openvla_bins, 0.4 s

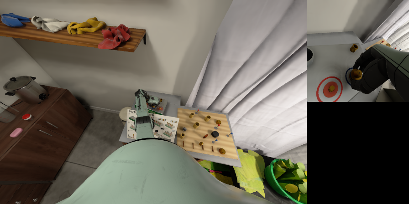R -1 33 1084, -2 59 81, 97 -18 16, 31, tips 18 30 148, 31 79 150, 8 79 150, -13 52 68. Base. Camera 1767, 2 -60 -80

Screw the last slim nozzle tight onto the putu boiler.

128 128 128 129 126 123 38 124 115 130 129 135 130 129 134 130 128 128 128 128 128 128
